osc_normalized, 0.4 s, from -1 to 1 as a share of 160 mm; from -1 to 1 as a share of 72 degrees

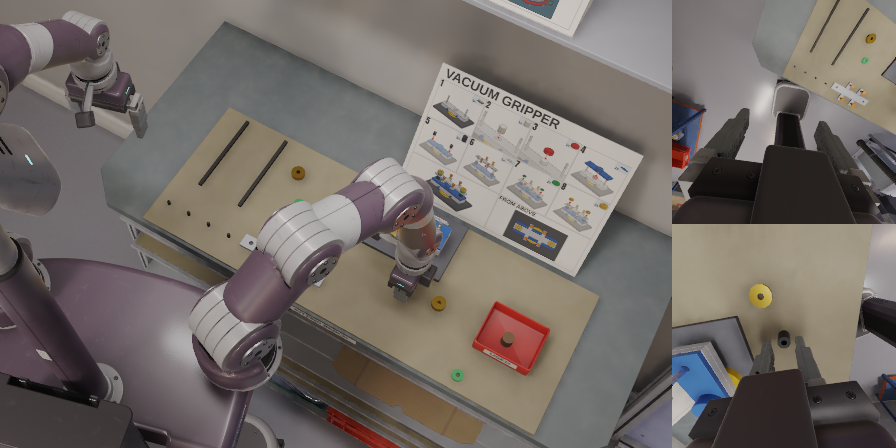R 366 -415 55, 0 0 -100, -97 25 0, 32. L 396 142 370, 0 0 -100, 0 -100 0, 94. Base. Camera -349 -407 1627, 46 9 -88, 25 -97 3

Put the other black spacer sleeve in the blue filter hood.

[-0.005, 0.007, -0.107, 0.000, 0.000, 0.000, 0.32, 0.000, 0.000, 0.000, 0.000, 0.000, 0.000, -1.00, 0.000, 0.000, 0.000]
